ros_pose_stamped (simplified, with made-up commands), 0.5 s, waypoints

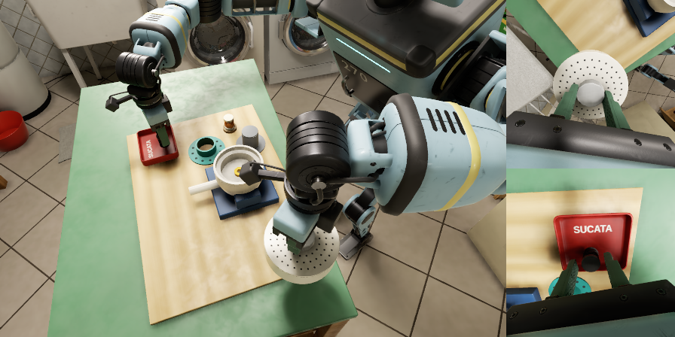R 635 -228 900, 1 -1 -100, -9 -100 0, 44. L 569 265 1047, 0 0 -100, -93 -36 0, 42. Base. Camera 752 424 1536, -32 -52 -80, -83 56 -4
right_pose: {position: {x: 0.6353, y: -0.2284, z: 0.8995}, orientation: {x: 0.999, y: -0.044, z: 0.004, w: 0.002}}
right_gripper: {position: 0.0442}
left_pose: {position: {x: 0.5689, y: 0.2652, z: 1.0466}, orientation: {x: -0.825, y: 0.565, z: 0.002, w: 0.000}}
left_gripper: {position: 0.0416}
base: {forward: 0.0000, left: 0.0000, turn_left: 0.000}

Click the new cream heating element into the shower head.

right_pose: {position: {x: 0.5647, y: -0.2131, z: 0.9406}, orientation: {x: 0.999, y: -0.044, z: 0.002, w: 0.001}}
right_gripper: {position: 0.0472}
left_pose: {position: {x: 0.5687, y: 0.2650, z: 1.0471}, orientation: {x: -0.825, y: 0.565, z: 0.002, w: 0.000}}
left_gripper: {position: 0.0317}
base: {forward: -0.0004, left: -0.0002, turn_left: 0.000}
